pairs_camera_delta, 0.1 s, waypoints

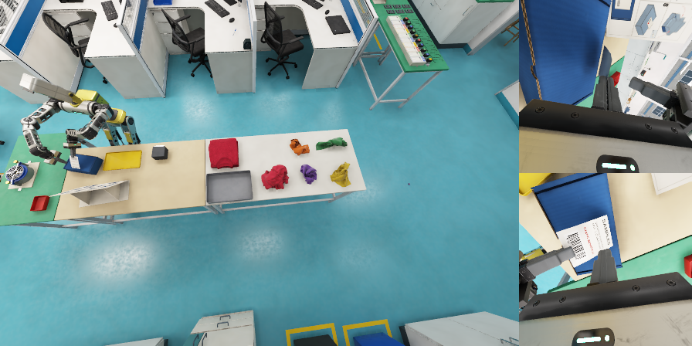R -1676 -93 1549, -4 34 94, -13 93 -34, 0. L -1659 -149 1606, -14 97 21, -4 21 -98, 0. Base. Camera 1682, 4 -34 -94

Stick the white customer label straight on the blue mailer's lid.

R: position x=+8 y=+16 z=+56 rotation rx=+0.2 ry=-0.1 rz=+0.1 grip=+1 | L: position x=+1 y=-6 z=+46 | base forward=+0 left=+0 turn_left=+0.0
